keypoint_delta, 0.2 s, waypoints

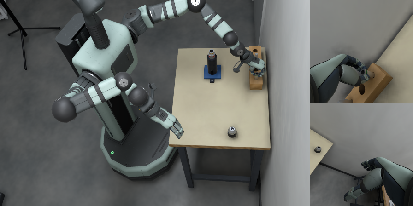R -143 1215 631, 0 100 0, 86 0 -51, 81, tips 13 -10 103, 18 89 104, 3 90 105, -11 90 102. L 259 1516 1043, 1 100 1, -98 1 20, 11, tips 13 -27 104, 20 -52 105, 5 -51 105, -8 -34 52. Base. Camera 1611, -14 84 52, 99 16 0

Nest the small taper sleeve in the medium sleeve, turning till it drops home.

R500500500500500500500500500 L500494500512501498490501502t501491498i500505498m500503499r500500499 B500500500
